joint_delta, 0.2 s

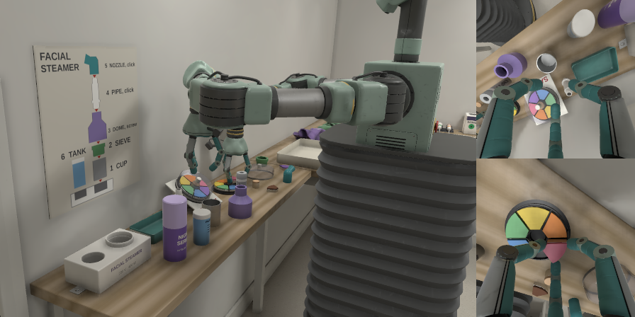R joints 85 14 -103 77 -119 89 -53, 549 -51 35, 0 -1 -100, 2 -100 1, 39, tips 0 -26 147, 25 14 146, -24 14 147. L joints 89 50 -85 105 -128 116 108, 487 270 169, 0 0 -100, -3 100 0, 48, tips 0 32 146, 28 -16 146, -27 -16 146. Torso joints 364. Base. Camera -87 1177 502, 43 -86 -28, -89 -46 4

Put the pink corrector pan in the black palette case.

R492498498495497493502485t500506498i496496498m505496498 L500500500500500500500501t500500500i500500500m501501500 B500500500
